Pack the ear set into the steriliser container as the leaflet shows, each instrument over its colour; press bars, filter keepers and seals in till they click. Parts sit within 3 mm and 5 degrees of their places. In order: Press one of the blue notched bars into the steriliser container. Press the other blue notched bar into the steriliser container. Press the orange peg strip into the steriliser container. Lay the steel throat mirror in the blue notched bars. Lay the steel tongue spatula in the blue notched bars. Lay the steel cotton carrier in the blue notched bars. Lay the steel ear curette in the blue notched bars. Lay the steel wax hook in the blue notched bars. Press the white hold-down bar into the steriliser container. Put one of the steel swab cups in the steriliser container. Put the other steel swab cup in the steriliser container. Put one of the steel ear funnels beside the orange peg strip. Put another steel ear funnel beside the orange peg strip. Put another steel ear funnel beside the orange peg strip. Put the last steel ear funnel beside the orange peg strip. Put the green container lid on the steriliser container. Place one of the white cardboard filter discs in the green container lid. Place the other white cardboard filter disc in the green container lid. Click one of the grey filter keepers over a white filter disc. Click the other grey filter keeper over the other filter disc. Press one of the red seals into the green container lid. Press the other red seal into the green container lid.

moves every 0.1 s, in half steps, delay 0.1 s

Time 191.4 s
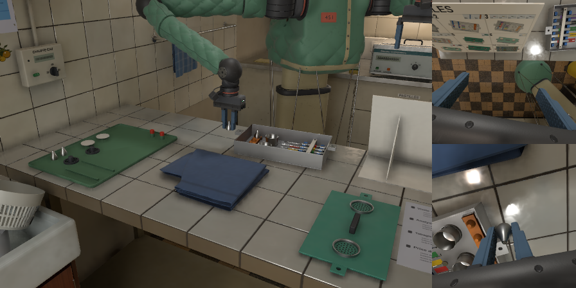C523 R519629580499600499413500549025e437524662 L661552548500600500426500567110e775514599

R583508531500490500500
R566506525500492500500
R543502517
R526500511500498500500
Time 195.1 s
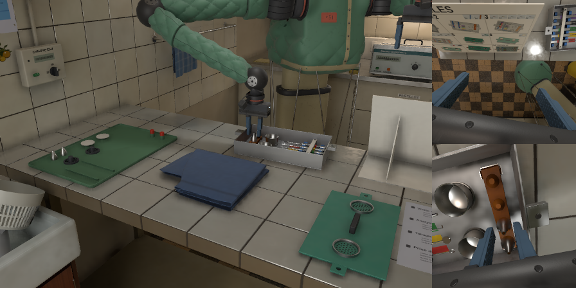C523 R540636586500600500409500542031e441528642 L661552548500600500426500567110e775514599

R463424497500494500509
R428448492500490500500e484488579 Le493504492
R395474487500488500500e485492591
R374488483500484500500e488494593
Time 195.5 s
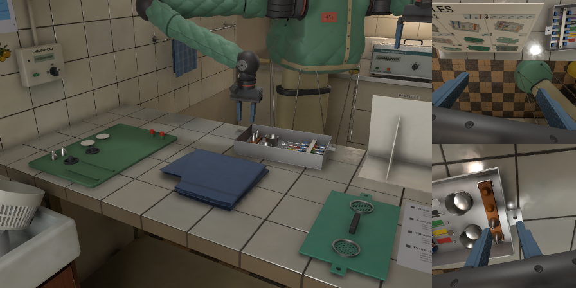C523 R529623585500600500407500537040e437524657 L661552548500600500426500567110e775514599

R366494485500482500500e493492584
R373498485499484502500e497492563
R371498484499484502500e500492552
R370496483499484502500e500496545
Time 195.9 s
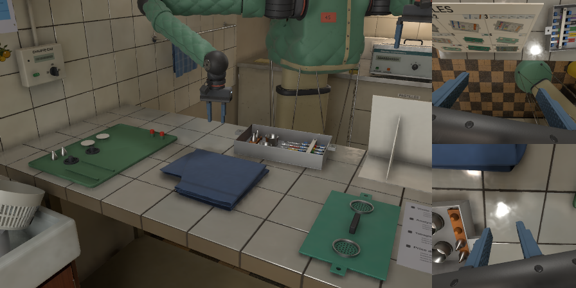C523 R500623581500600500403500525040e435522678 L661552548500600500426500567110e775514599

R371496484499484502500e503496533
R370496485499482502500e502496523
R370498485500482500500e501498512
R370498485500484500500e500502504
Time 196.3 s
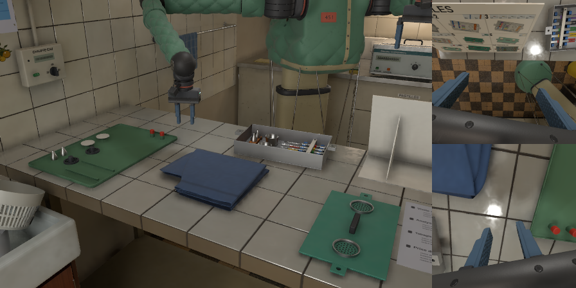C523 R472623577500600500401500512040e436521689 L661552548500600500426500567110e775515599

R370498483499484502500e500502491
R373498485499484502500e498504486
R370500485499484502500e498504477
R372502486499484502500e498504470
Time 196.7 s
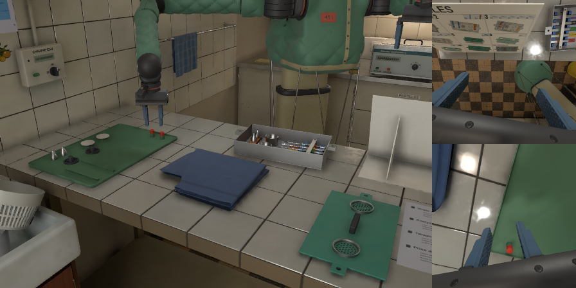C523 R443623573501600500400501500040e436521691 L661552548500600500426500567110e775515599

R370504485499482502500e497504462
R370506483499482502500e499506450
R373506485501484503500e501510442
R373508485501484503500e499510436
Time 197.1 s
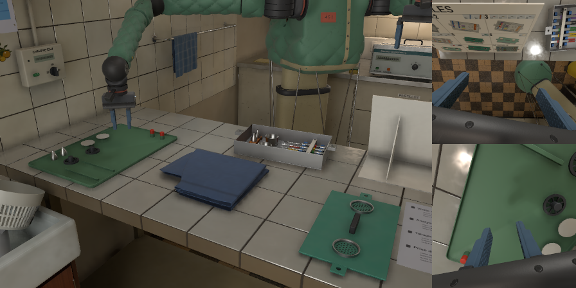C523 R415625569501600500401501487040e436522686 L661552548500600500426500567110e776515599

R374508483499484502500e501512424
R373510485499484502500e503512416
R376506484499484502500e505510406
R382508485499484502500
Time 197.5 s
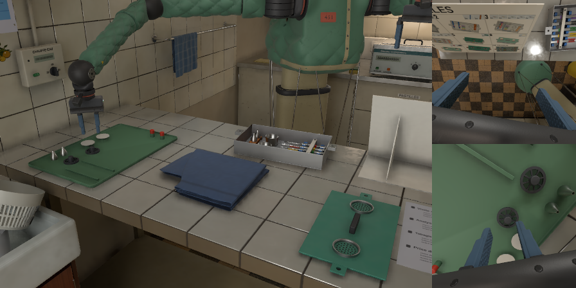C523 R387628565501600500403501475040e435524675 L661552548500600500426500567110e776514600

R395510487499486502500
R424518490498490504500
R449526494500492504500
R474526498
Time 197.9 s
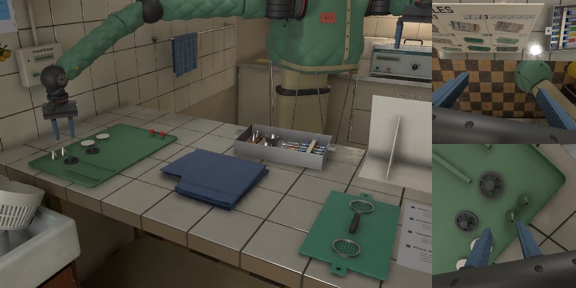C523 R366632562501600500406501466040e437525657 L661552548500600500426500567110e776515600

R493518501
hold
R504498505
hold
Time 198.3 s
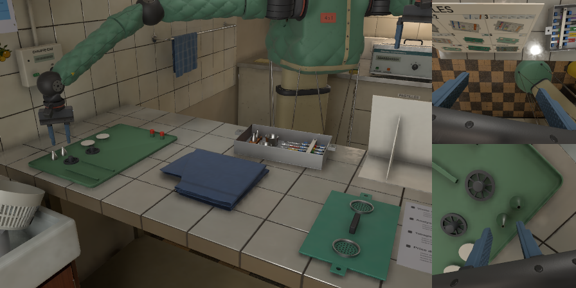C523 R363636562500600500406500465040e439527651 L661552548500600500426500567110e776515600

hold
R505504503500500500493
R507514504
R507520504
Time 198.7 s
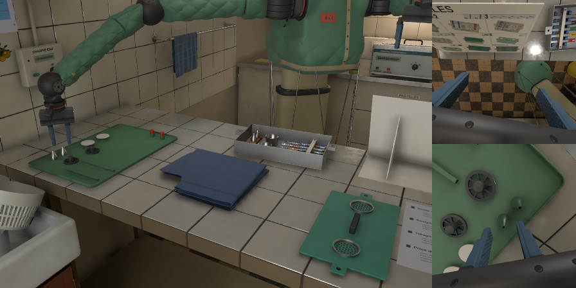C523 R364638562500600500406500465040e439527650 L661552548500600500426500567110e776515600

R505522503
R504524505
R503522504
R503518504
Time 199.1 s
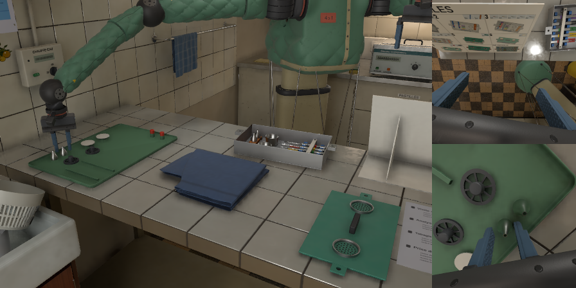C523 R364644562500600500406500465033e440528647 L661552548500600500426500567110e776515600

R504512505
R504504505
hold
hold
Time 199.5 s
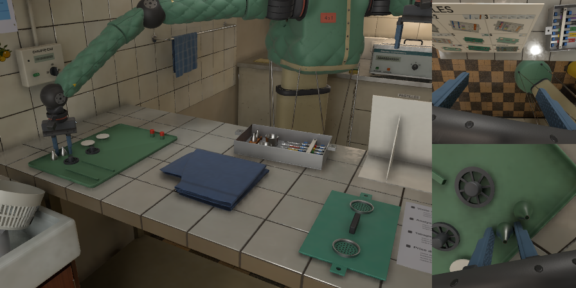C523 R364647562500600500406500465033e440529644 L661552548500600500426500567110e776515600

R503494504500500500467
R503494504
hold
hold
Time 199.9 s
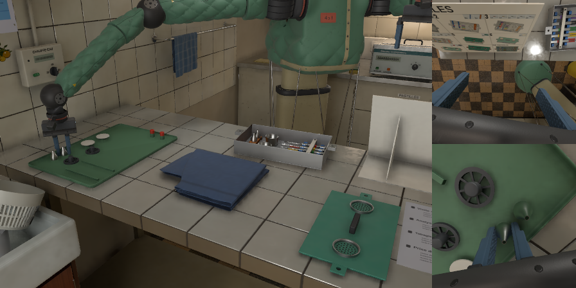C523 R364647562500600500406500465025e440529644 L661552548500600500426500567110e776515600

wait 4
R506492505
hold
R504492506
hold
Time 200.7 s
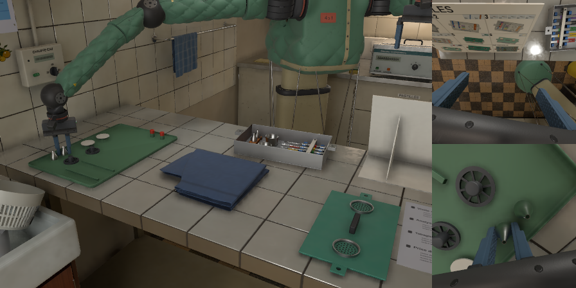C523 R364647562500600500406500465025e440529644 L661552548500600500426500567110e776515600

hold
R504484502
R504470502
R505448503
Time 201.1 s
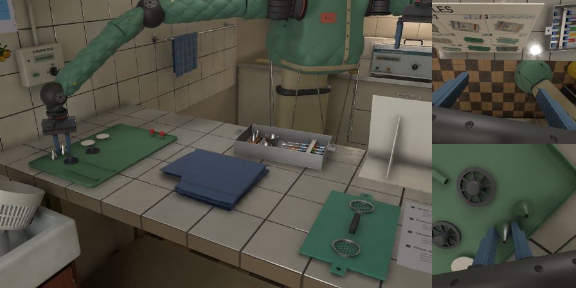C523 R364645562500600500406500465025e440528645 L661552548500600500426500567110e776515600

R511430505
R521422508500502500500
R538420508500506500500
R570436509501510498500
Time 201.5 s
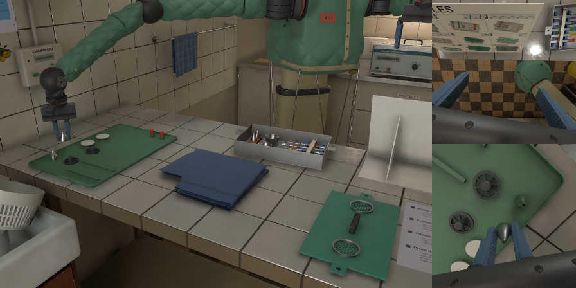C523 R367631562499600500406499466025e438525655 L661552548500600500426500567110e776515600

R596454511499512497500
R613476513499514497500e498494553
R623492514501516498500e499496542
R630498513501516498500e499496533
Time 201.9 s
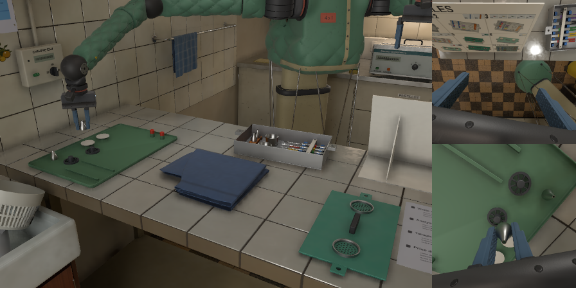C523 R387623564499600500403499475025e436522673 L661552548500600500426500567110e776515600

R632498514501516498500e502496528
R630500515499516497500
R632500514499518497500
R632500514501518498500e500496504
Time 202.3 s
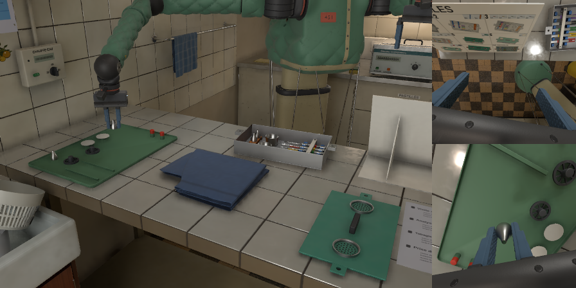C523 R415623567499600499401499487025e435520683 L661552548500600500426500567110e776515600

R631500515501516498500e500502500
R634500515501516498500e499504493
R628502514501518498500e499502484
R628504514499518497500e499500479
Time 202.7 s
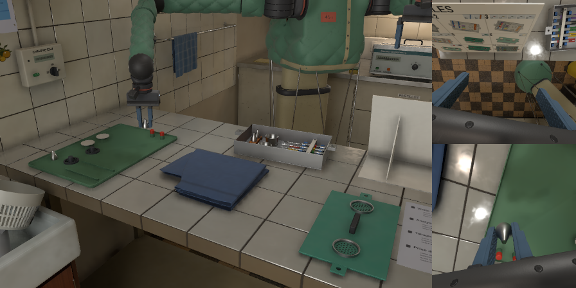C523 R443623569499600500400499500025e436519687 L661552548500600500426500567110e776514600

R631506515501516498500e498500468
R630504515501516498500e499504463
R630504515500516500500e499506454
R630508515500516500500e499510450
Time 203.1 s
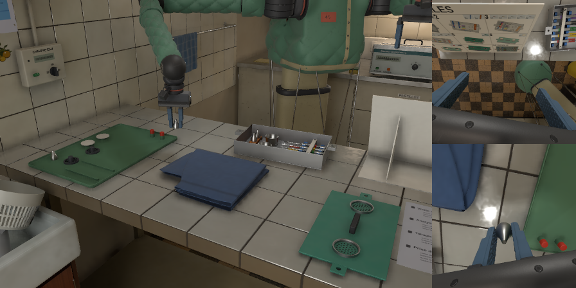C523 R470625572500600500401500513025e435519684 L661552548500600500426500567110e775514599

R630506515499516497500
R628508514501516498500
R626508513500516500500
R628512514500516500500
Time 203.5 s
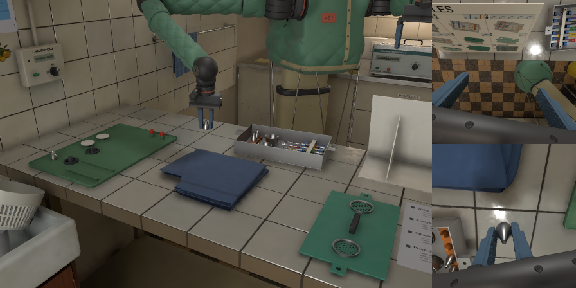C523 R498627575500600500403500525025e435520675 L661552548500600500426500567110e775515599

R628512514498516499500
R614510514501516498500
R599508512501514498500
R582506511500510500500
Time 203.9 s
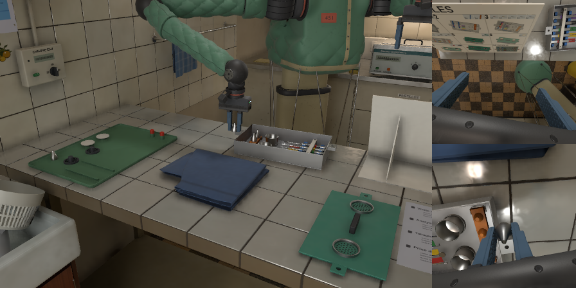C523 R523630577500600500407500536025e437523657 L661552548500600500426500567110e775515599

R565504509500508500500
R544502507
R527500505500504500500
R512498504
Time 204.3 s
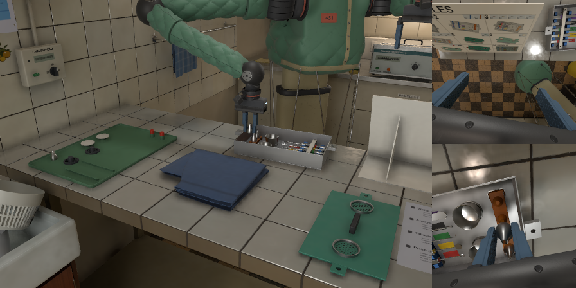C523 R536632578500600500409500541025e440527645 L661552548500600500426500567110e775515599

hold
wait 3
R501498503
R499500502
hold
